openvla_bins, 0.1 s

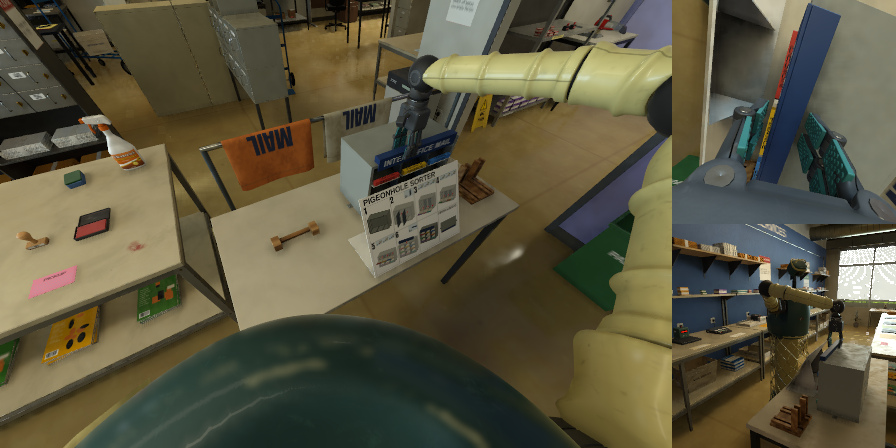R 241 -265 807, 0 62 79, -48 -69 54, 50. Base. Head 8 51. Camera 767, 0 -62 -78

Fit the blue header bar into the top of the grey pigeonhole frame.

128 128 128 128 128 128 113 128 128 128 128 128
